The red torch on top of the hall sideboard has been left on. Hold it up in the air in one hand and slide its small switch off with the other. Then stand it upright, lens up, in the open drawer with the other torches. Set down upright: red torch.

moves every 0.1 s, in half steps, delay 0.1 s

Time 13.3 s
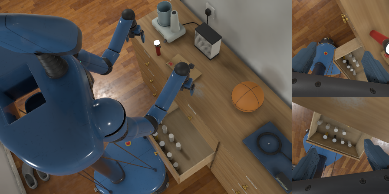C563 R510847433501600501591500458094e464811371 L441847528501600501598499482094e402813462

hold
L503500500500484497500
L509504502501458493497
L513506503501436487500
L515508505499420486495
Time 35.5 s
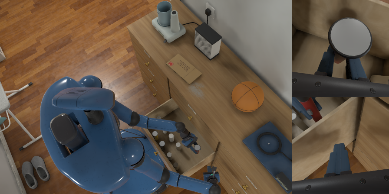C563 R545974350498571571600500503000e470929332 L529981380547572449426500433027e424924424

R499524502e500538500 L500524500e497538500
R500514500e500524500 L500514500e499524502
hold
hold
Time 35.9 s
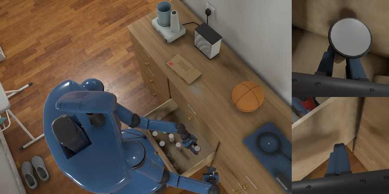C563 R545978350498571571600500503000e469934332 L529985380547572449426500433027e424930425

hold
hold
L502520494
L505542488
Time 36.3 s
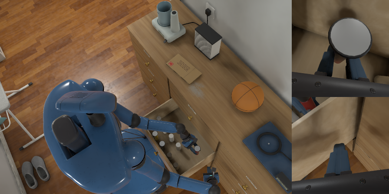C563 R545978350498571571600500503000e470934332 L529986380547572449426500433027e424929424

L506554487
L505558488
L502556491
L501552496
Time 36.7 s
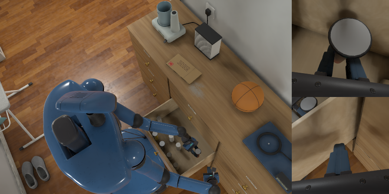C563 R545978350498571571600500503000e470934332 L530998377546572448426500433027e431925422

L500542500
L499530502
L499520502
L499514502
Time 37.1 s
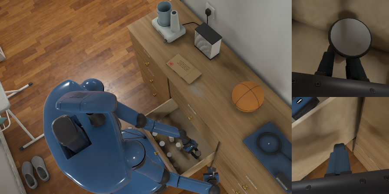C563 R545978350498571571600500503000e469934332 L530999377547572448426500433027e437921421

L500510500
L500508500
L500506500
R500502500
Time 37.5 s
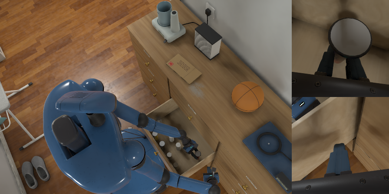C563 R544978350498571571600500503000e469934332 L530999377547572448426500433027e439919420

R500502500 L499506502502500501500
hold
hold
L497506500502500501539
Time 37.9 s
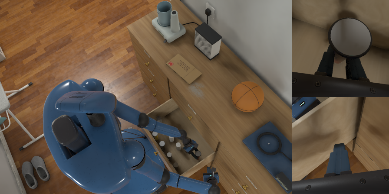C563 R544979350498571571600500503000e469934332 L531999377546572448426500433027e440919420

hold
hold
hold
hold
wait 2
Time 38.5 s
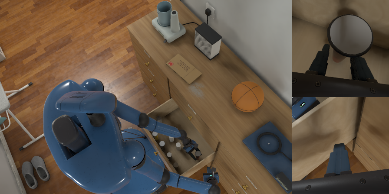C563 R545979350498571571600500503000e469934332 L530999377546572448426500433059e440919420

hold
L499498502
L493484508
L487466515
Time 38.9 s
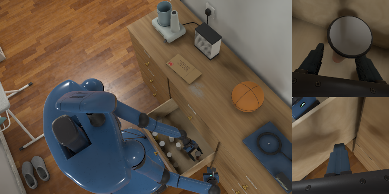C563 R545979350498571571600500503000e469934332 L530999377546572448426500433066e437921421

L480448520
L479436521
L483422517
L491410511
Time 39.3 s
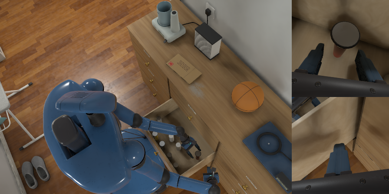C563 R544979350498571571600500503000e469934332 L526996382546572449426500433066e422930425

L496406505
L497404503
L499402502
L499404502
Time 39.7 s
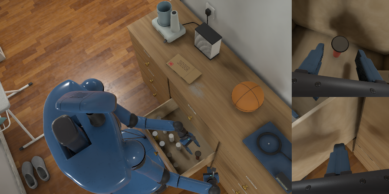C563 R544979350498571571600500503000e469934332 L525975383546572449426500433066e419932426

L497410500
L497416500
L500428500
L500444500
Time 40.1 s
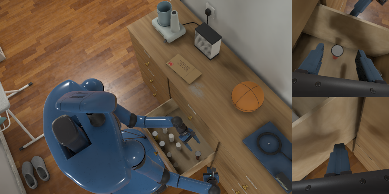C563 R544979350498571571600500503000e469934332 L524956383546572449426500433066e420931426

L500470500
L500490500
hold
hold
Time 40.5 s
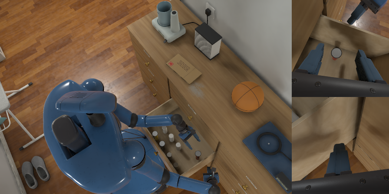C563 R544979350498571571600500503000e469934332 L524951384546572449426500433066e422931426

hold
hold
hold
hold
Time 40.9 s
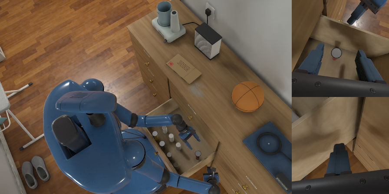C563 R544979350498571571600500503000e469934332 L524951384546572448426500433066e422931426

hold
hold
hold
hold
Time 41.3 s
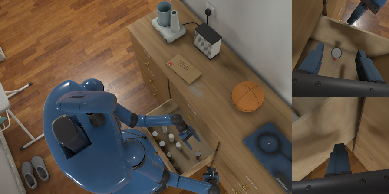C563 R544979350498571571600500503000e469934332 L524951384546572448426500433066e422931426

done
